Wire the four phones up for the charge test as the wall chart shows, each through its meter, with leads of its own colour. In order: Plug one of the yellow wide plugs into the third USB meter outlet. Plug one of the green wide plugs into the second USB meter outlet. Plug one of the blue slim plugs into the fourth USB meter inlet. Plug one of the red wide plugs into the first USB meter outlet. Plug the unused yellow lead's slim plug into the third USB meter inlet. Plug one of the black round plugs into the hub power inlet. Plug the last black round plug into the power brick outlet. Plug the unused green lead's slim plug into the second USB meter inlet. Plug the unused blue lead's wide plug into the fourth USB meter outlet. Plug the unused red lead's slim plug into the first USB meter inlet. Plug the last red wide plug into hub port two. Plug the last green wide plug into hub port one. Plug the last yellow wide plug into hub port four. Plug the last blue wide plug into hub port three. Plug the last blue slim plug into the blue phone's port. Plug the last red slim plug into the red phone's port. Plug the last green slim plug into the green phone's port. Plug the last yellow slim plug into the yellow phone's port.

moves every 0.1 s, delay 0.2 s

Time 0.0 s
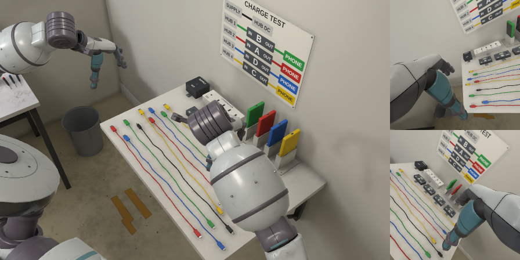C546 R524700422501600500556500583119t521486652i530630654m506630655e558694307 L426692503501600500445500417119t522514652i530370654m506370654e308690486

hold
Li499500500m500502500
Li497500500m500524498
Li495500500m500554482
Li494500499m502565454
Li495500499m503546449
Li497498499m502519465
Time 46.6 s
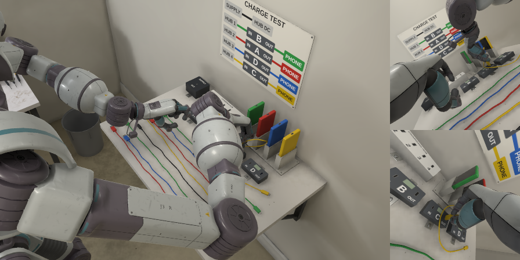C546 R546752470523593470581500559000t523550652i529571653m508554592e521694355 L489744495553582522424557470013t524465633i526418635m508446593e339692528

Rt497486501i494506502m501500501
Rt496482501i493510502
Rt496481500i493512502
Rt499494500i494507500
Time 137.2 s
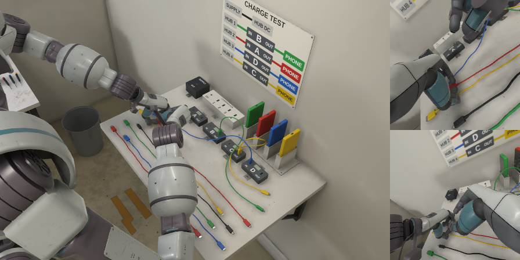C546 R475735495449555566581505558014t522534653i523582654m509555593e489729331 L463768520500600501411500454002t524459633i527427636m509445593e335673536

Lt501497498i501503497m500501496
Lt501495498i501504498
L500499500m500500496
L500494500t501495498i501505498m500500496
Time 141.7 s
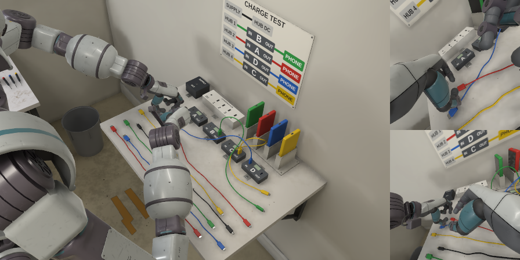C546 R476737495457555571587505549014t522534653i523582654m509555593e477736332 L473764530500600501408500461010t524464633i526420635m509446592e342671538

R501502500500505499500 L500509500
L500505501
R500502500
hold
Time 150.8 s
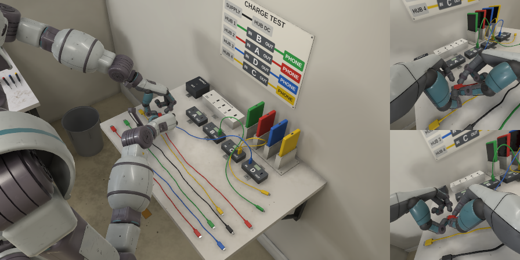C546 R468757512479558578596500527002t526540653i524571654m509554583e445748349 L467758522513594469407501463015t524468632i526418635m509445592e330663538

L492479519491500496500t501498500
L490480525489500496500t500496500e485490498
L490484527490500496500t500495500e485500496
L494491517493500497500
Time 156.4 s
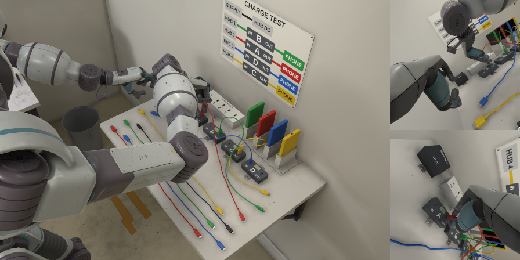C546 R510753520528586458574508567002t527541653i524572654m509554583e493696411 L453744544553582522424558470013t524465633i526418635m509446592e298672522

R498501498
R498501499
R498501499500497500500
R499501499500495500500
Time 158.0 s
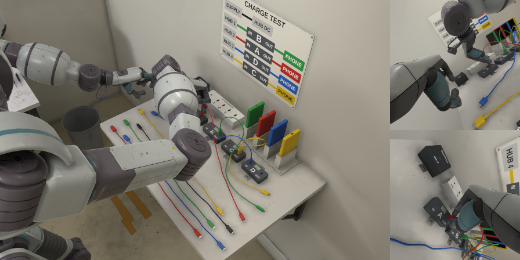C546 R510754519528586458574508567001t526541653i524572654m509554583e495693411 L453744544553582522424558470013t524465633i526418635m509446592e298672522

hold
hold
R501502500t500517494
R502503500t498517494
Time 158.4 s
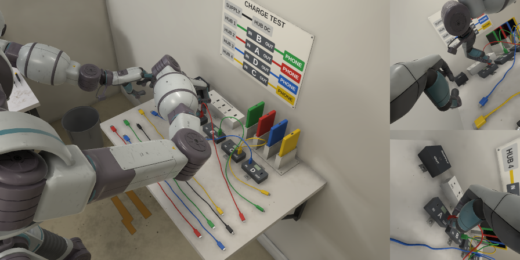C546 R510754519528586458574508567001t526541653i524572654m509554583e495693411 L453744544553582522424558470013t524465633i526418635m509446592e298672522

R502503500500502500500t497517494
R502504499500504500500
R500504499t500517495
R499505499499502500500t502517495
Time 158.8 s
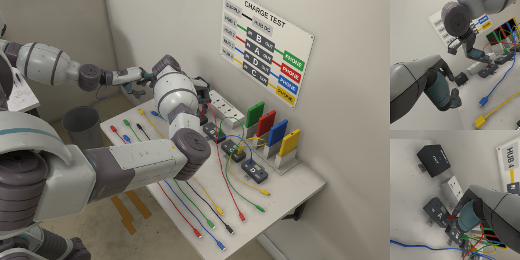C546 R510754520528586458575508565001t523542652i524572655m509554583e495693412 L453744544553582522424558470013t524465633i526418635m509446592e298672522

R498505499
R498506498
R498506498
hold
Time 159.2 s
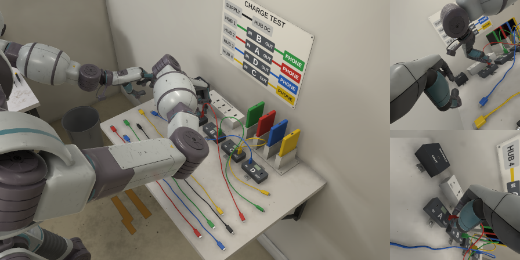C546 R510754519527586457577508563001t522543652i524573655m509554583e494693413 L453744544553582522424558470013t524465633i526418635m509446592e298672522

R499505499500500501500
hold
hold
R499504498499503500500e500498502
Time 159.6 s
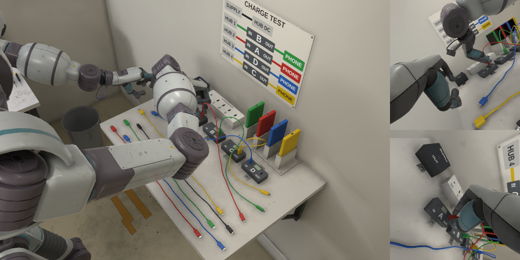C546 R510755519526586457577508563000t522543652i524574655m509554583e494694413 L453744543553582522424558470013t524465633i526418635m509446592e298672522

R499504499499505500500e500494506
R498504499500507500500e499490509
R498504499500508501500e500487510
R499504499499502501500e504488505
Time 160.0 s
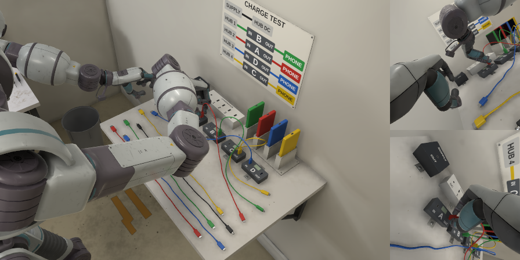C546 R509755519524586456581507559000t522543652i524574655m509554583e494691415 L453744544553582522424558470013t524465633i526418635m509446592e298672522

R498504498499495501500e509493498
R498504497500491501500e511497492
R499504497500492501500
R499504498499498501500
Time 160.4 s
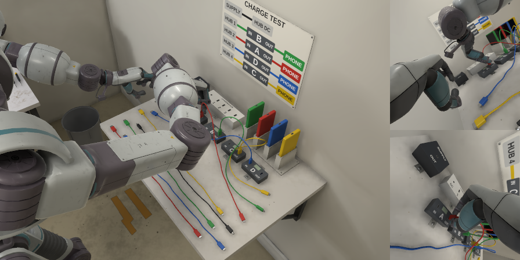C546 R509755519526586456579508561001t522543652i524574655m509554583e497687415 L453744544553582522424558470013t524465633i526418635m509446592e298672522

R499505499499504501500
R499505499500505501500
R498506499
hold
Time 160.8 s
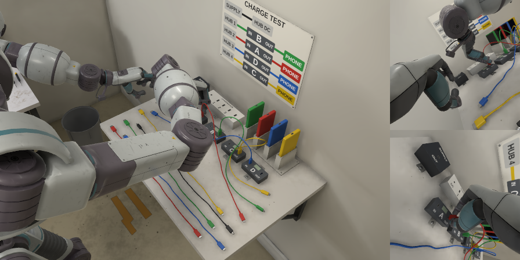C546 R509755519525586456579508561001t522543652i524574655m509554583e497687415 L453744544553582522424558470013t524465633i526418635m509446592e298672522

hold
hold
hold
hold
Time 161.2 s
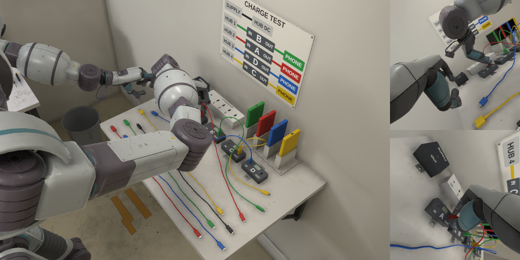C546 R509755519525587457580507560001t522543652i524574655m509554583e496687415 L453744543553582522424558470013t524465633i526418635m509446592e298672522

Rt504522494
Rt504523493
Rt504522493
Rt504520493
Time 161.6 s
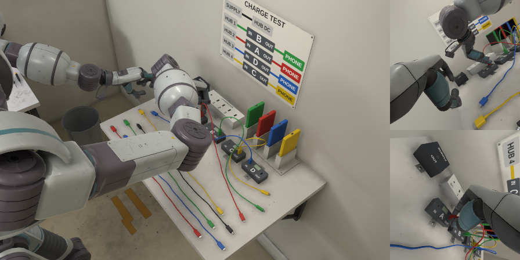C546 R509755519525587457580507560000t522545653i524575655m509554583e496687415 L453744544553582522424558470013t524465633i526418635m509446592e298672522

Ri503479493
hold
hold
hold
hold
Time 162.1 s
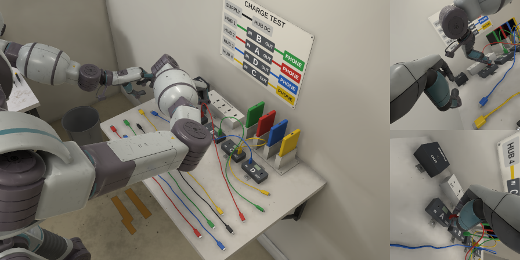C546 R509755519524587457580508560000t522545653i524576655m509554583e496687415 L453744544553582522424558470013t524465633i526418635m509446592e298672522

R500506498
R500507498
R500508498
R500509497
R500509497
R500510497
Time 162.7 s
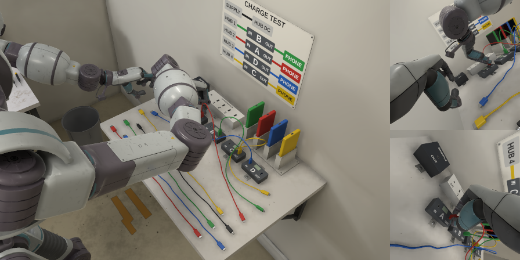C546 R509755519525587457580507560000t522545652i524576655m509554583e496687415 L453744544553582522424558470013t524465633i526418635m509446592e298672522

R500507499
R499504499499500500500
R498504499
hold
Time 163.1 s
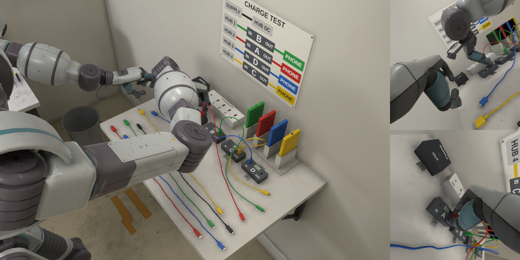C546 R509757519524587456580508560000t523546652i523576655m509554583e496688415 L453744544553582522424558470013t524465633i526418635m509446592e298672522

hold
hold
hold
hold
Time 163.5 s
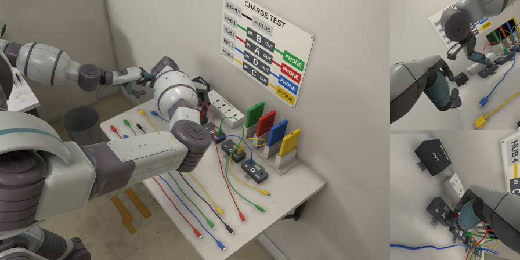C546 R509757519525586456580508560000t524546652i523576656m509554583e496688415 L453744544553582522424558470013t524465633i526418635m509446592e298672522

hold
Rt501510497i502489497
R500503500t501500500i500499500
R500502500t500499500i500501500
hold
R500500499t500499500
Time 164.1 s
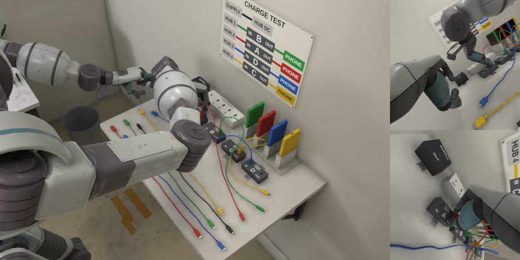C546 R509757519525586456580508560001t523545653i523578656m509554583e496688415 L453744544553582522424558470013t524465633i526418635m509446592e298672522

R500499499i500501500
R501494498505501501500t500496500i499504500
R502488496509501501500i499504499
R503486495511501501500i500502499m500500502
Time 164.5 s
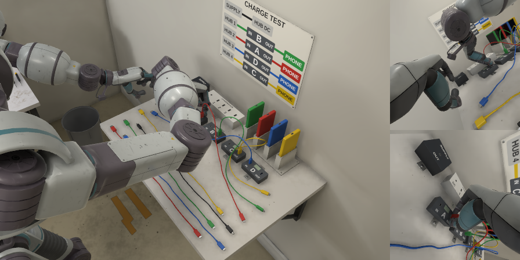C546 R509757519524586456580508560003t523543653i523579656m509554583e496688415 L453744544553582522424558470013t524465633i526418635m509446592e298672522

R502488495510501501500t499498500i500499499m500501504
R501494497t499498500i500498500m500501505
R500499500502500500500i500498500m500501504
Rt499498500i500498500
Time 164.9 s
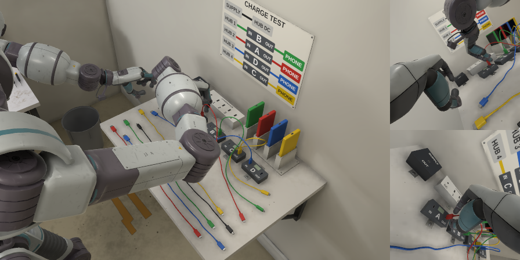C546 R510752518523592469581500559008t523540653i523581655m509555586e502689408 L453744543553582522424558470013t524465633i526418635m509446592e298672522

Rm500500503
hold
Rm500500502
Rm500500502
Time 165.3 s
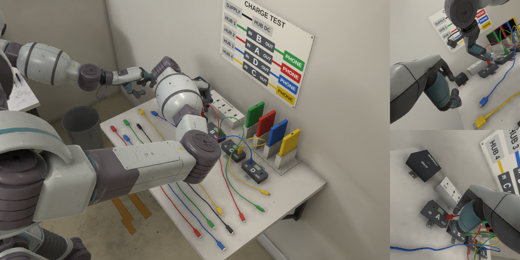C546 R510752518523592469580500559009t522537653i523579655m509555590e502690407 L453744544553582522424558470013t524465633i526418635m509446592e298672522

hold
Rm500499502
hold
Rt501506500i503492498
hold
Rt500507500i502492498
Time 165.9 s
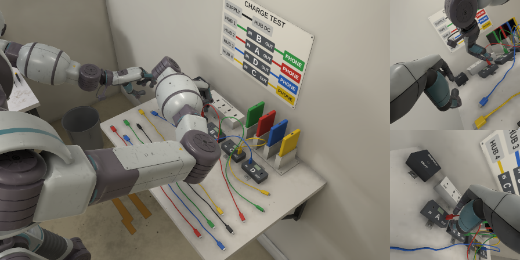C546 R510752518523592469580500559009t522537653i523579655m509554593e502690407 L453744544553582522424558470013t524465633i526418635m509446592e298672522

Rt501508499i502492498
Rt501509499i502492498
Rt502510498i502492497
Rt502512497
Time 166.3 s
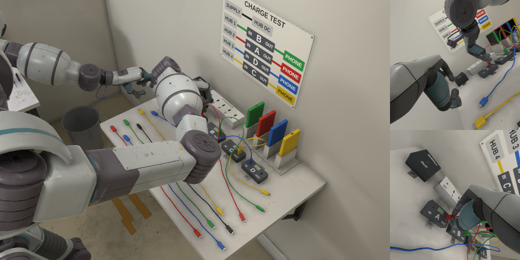C546 R510752518523592469580500559000t523545653i526571653m509554593e502690407 L453744544553582522424558470013t524465633i526418635m509446592e298672522

Rt502513496i501492497
hold
Rt502510496i501492497
hold
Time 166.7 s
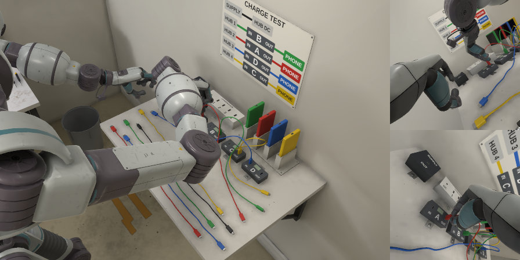C546 R510751518523592470580499559000t524550652i528569652m509554593e502690407 L453744544553582522424558470013t524465633i526418635m509446592e298672522

hold
R499503499
R498504499500501501500
R498505499500506501500
R498505499500508500500e494501508
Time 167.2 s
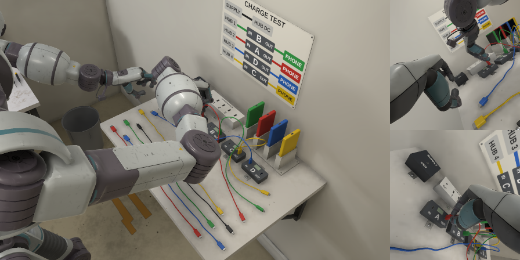C546 R510751518523592470581499559000t524550652i528570652m509554593e502690407 L453744544553582522424558470013t524465633i526418635m509446592e298672522

R498506499499502500500i500494498
R498507499499494500500
R498507498499489501500
R499507497499489501500i501493498
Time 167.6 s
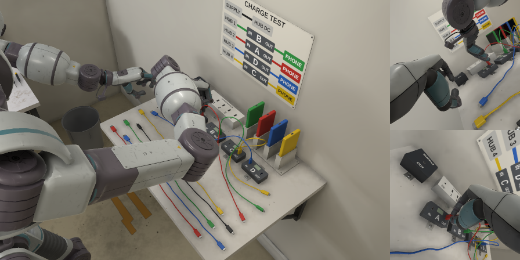C546 R509751518522593469584499554000t524551652i528570652m509554593e501689408 L453744544553582522424558470013t524465633i526418635m509446592e298672522

R500508497499497501500t502508497
R500508498499505501500i500495499
R499510499499506501500
R498512499499503501500
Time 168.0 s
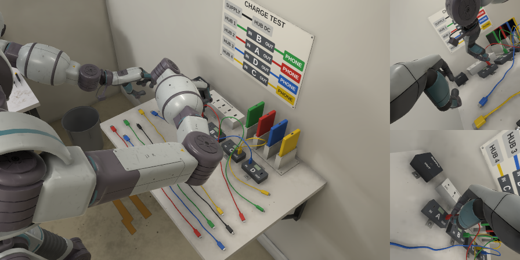C546 R510751518525592471577498563000t524551652i529570653m509554593e503689405 L453744543553582522424558470013t524465633i526418635m509446592e298672522

R499510498
R499511497
hold
hold
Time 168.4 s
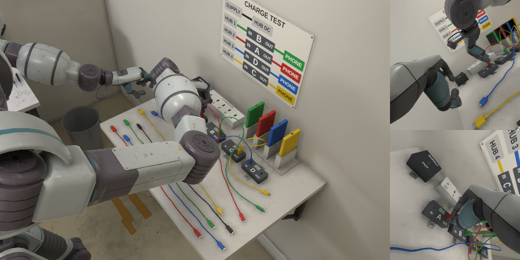C546 R509752518524593471581498559000t524551652i528570653m509554593e502690407 L453744543553582522424558470013t524465633i526418635m509446592e298672522

R500511498
hold
hold
R500507499t497487502i497506503
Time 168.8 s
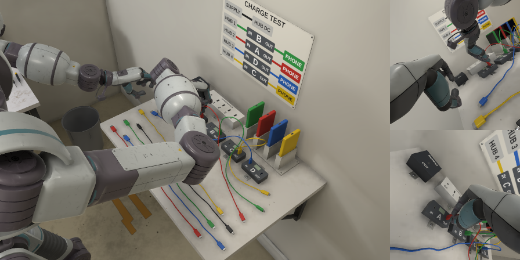C546 R509752518524593471581498559000t524551652i528570653m509554593e502690407 L453744543553582522424558470013t524465633i526418635m509446592e298672522

R500504500t497481502i496511503
Rt497477501i495517502m499500500
R501504499t499486500i494520500
Rt501495500i497511500
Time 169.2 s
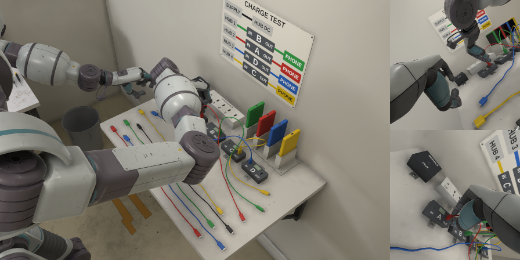C546 R509752518523593470581498559002t522541653i525573654m509554593e502690407 L453744543553582522424558470013t524465633i526418635m509446592e298672522

R500498499t501500500i500501500
Ri501496500
Rt500501500
Ri500497499
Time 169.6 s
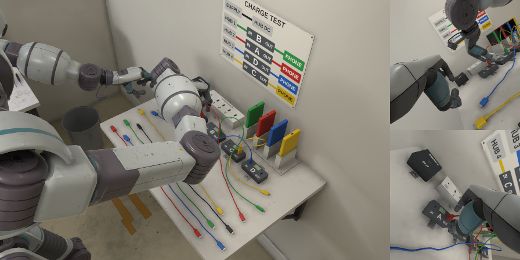C546 R509753518523592470581499559023t521529653i522590655m508554593e502690407 L453744544553582522424558470013t524465633i526418635m509446592e298671522

R500500501i500498500
R498493503e501494504
R495484505e501490507
R491472508e501487509
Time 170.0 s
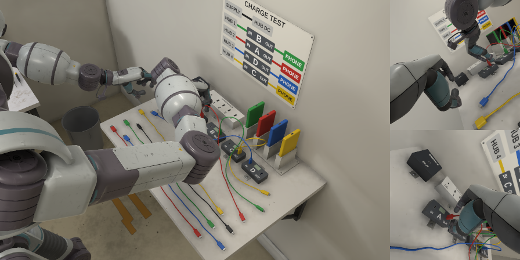C546 R509753518523592470581499559020t521530653i523587655m508554593e502690407 L453744544553582522424558470013t524465633i526418635m509446592e298672522

R488463508e501486511
R483457506e502485511
R480457501500500501500e503486507
R478469493505500505500e507498493
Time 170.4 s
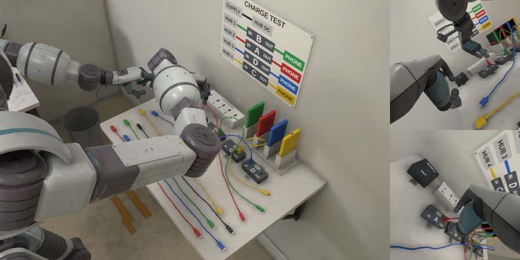C546 R505740521523593470581499559020t521530653i523586655m508554593e503684411 L453744544553582522424558470013t524465633i526418635m509446592e298672522

R480482485511500509500e512511476
R480494476513500511500e514522463
R479497473514500511500e512525459
R477500472514500511500e509527457
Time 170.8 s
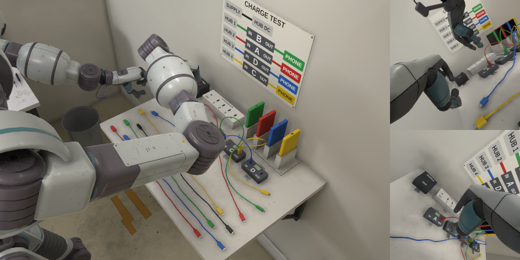C546 R497729519518596477581499559020t521530653i523586655m508554593e505684407 L453744544553582522424558470013t524465633i526418635m509446592e298672522

R478502474513500511500e506526459
R486502483508500507500e503517473
Re501507489
R499501500500500501500
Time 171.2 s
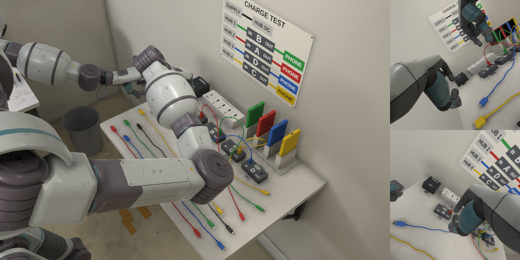C546 R487728508502600499580499560020t521530653i523586655m508554593e510696388 L453744544553582522424558470013t524465633i526418635m509446592e298672522

hold
hold
hold
hold
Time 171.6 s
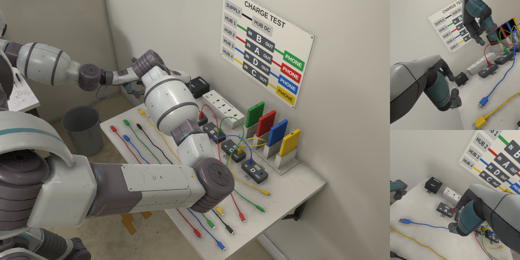C546 R486728508501600500580500560020t521530653i523586655m508554593e510696388 L453744544553582522424558470013t524465633i526418635m509446592e298672522

Rt500496501i499506501
Rt499483503i498520502
Rt500469501i499534499
Rt501466498i500533496
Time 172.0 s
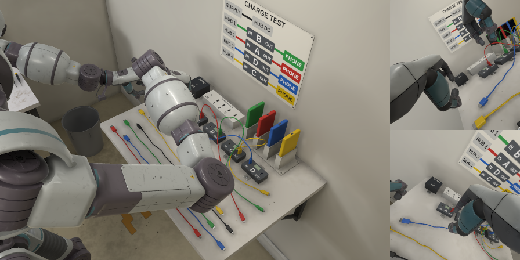C546 R486728508500600500580500560022t521529653i523588655m508554593e510696388 L453744544553582522424558470013t524465633i526418635m509446592e298672522

Rt501474496i501522496
Ri500510498
hold
hold
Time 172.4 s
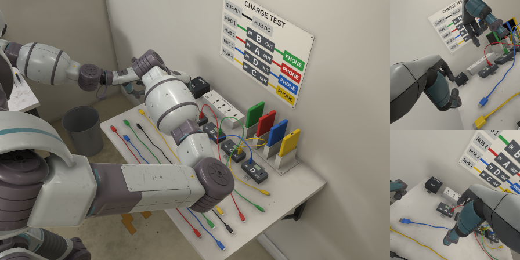C546 R486728508500600500580500560082t522489653i522629653m508554593e510696388 L453744544553582522424558470013t524465633i526418635m509446592e298672522

Li500500501
Lt500503505i498495507
Lt500516515i496481517
Lt500531519i496464517
Lt501538513i498465509
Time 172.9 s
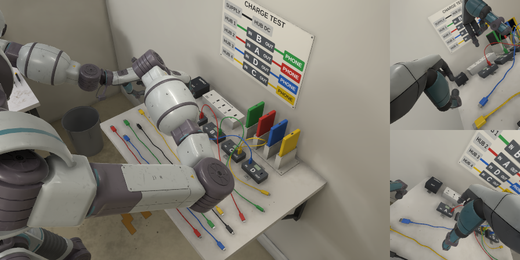C546 R486728508500600500580500560085t521486652i521630653m508554593e510696388 L453744544553582522424558470023t524471641i523409645m509446592e298672522

Lt499529504i500475500
Lt497515498
Lt497507498
hold
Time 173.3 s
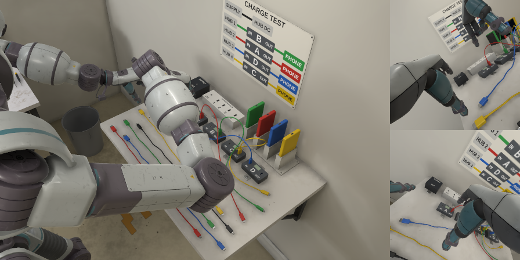C546 R486728508500600500580500560085t521486652i521630653m508554593e510696388 L453744544553582522424558470080t523510653i522372653m509446592e298672522

hold
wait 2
R507501483t500501500i500493502 L506486490495501500500t500499500i500501500
R514502466500501500500t500504501i500489502e514503466 L513473478490501501500t500496501i500505501
R520502452t500507501i500487501e518502453 L519465466487501501500t500493501i500507501
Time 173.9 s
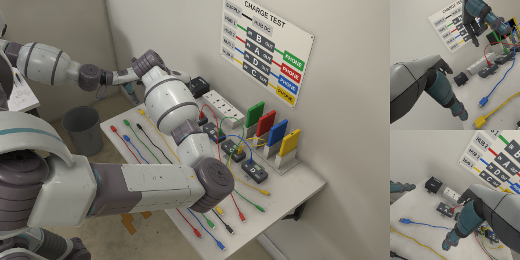C546 R487728506501600500580500560084t522487652i522628653m508554593e511697386 L453743542553582520424557468083t522513652i522374654m509446592e298671523

R521501448t500509501i500489500e517501449 L522471459485501502500t500491501i500506500
R521502447500501501500t500510501i500491500e515500446 L524481455484502502500t500490500i500505498
R520502449t500510500i500491500e514498446 L525490454484502501500t499490500i499502498
R520502449t500511500i500490496e512496446 L525497452484502501500t500490500
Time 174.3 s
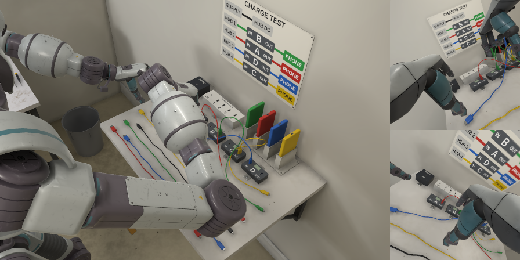C546 R494729488501600500581499559067t522496653i522613655m508554593e516697371 L461732529552585505423550460068t522504653i522387657m509446592e302665527

R520502449499501500500t500510500i501489490e510495445 L526500452485501501500t500489500i500503499
R522501448t500509498i502490485e508491444 L527499451485501501500t500489500i500507500
R521502448t500509492i502491485e506489443 L526500450485502501500t500489500i500510500
R521502448t501510485i502492491e504487442 L526500451485502501500t500489500i500510500
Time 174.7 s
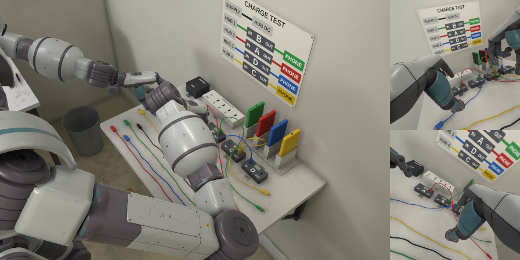C546 R502729468501600501582499558047t522509653i522598647m508554593e521696348 L471731508551585485422539452052t522491653i521390655m509446592e311672529

R520502449499501501500t502510482i502491496e502484441 L526501452485501501500t500490500i500511500
R521502449t501509488i501490500e499482441 L526501452485501501500t500491500i501510500
R521502449t501509494i501495500e497479440 L526500451485501501500t500492500i501511500
R520506448500501500500t500509498i500495500e494478440 L526501451486502501500t500491500i501511500
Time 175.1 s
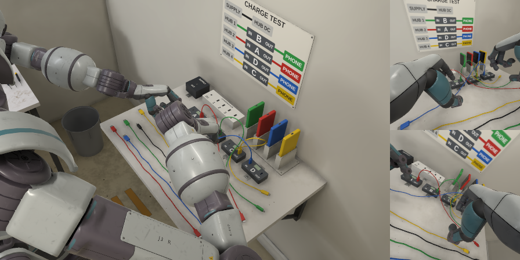C546 R512730444500600500582500557025t524524635i526584635m508554593e523689318 L484731485549579464420525446030t521477653i522405655m509446592e327686528

R520511450t500507500i500496500e491477442 L526501451486501501500t500491500i501511500
R518522455500501500500t500506500e488481449 L526501451485501501500t500496500i500506500
R516533461t500502500i500498500e485486457 L526501451485501501500t500497500i500504500
R513542467499501501500t500502500e485492466 L526502452485501501500t500500499i500503500
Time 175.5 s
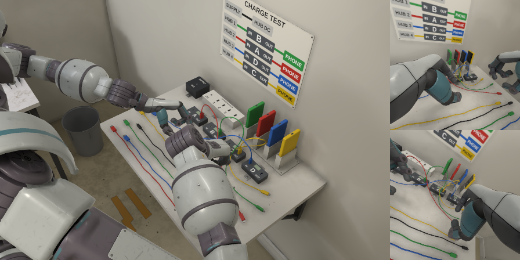C546 R520735423501600500583499556013t524534633i526579636m508554593e519680294 L494731464547571447419512443014t521467653i523418655m509446592e341698524

R512543471500501500500t500503500e486495473 L526501453485501501500t500495499i501507499m500500499
R509542474500501500500t500499500e488497478 L524502457487501501500t500498500i500500499m500500501
R508535478t501501499i501497499m501500499 L519501463489501501500i500498500
R505519487t500501500i500499500m501500500 L512499478
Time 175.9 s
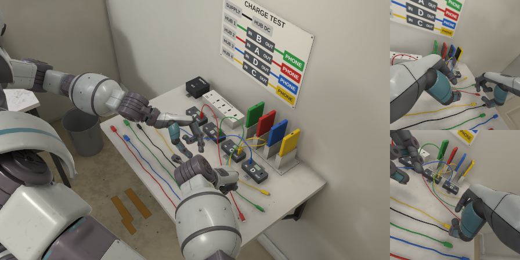C546 R524752411500600499583500555010t524536633i526578635m508554593e514678283 L505731444545559433417498444009t522464653i524423654m509446592e355710516

R501508495t500501500i500499500 L504500492497500500500
Rt500502500i500501500 L499500500
Ri500501500
hold
